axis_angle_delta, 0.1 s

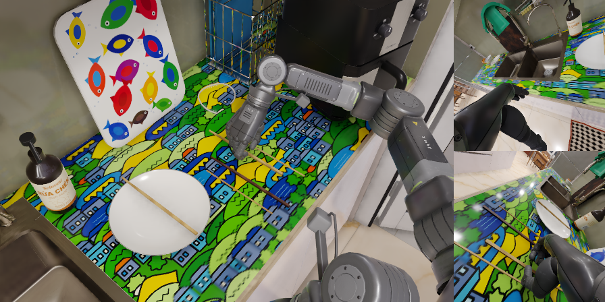R 356 -589 872, -2 -3 -100, 71 71 -3, 5, tips 18 33 107, 18 62 108, 6 44 75, -10 40 66, -21 39 60. L 429 -81 1064, 0 0 -100, -100 0 0, 96, tips 15 12 123, 21 -106 124, 4 -106 125, -13 -107 122, -28 -104 102. Camera 480 67 1643, -7 -65 -75, -99 10 0

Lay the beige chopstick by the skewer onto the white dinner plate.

right position: 0.1 0.0 -0.6; rotation: -0.80 -0.60 0.04 0.1; thumb: 0.0 0.0 0.0; index: 0.0 0.0 0.0; middle: 0.0 0.0 0.0; ring: 0.0 0.0 0.0; little: 0.1 0.0 0.0
left position: 0.0 0.0 0.0; rotation: -0.76 -0.64 0.14 0.1
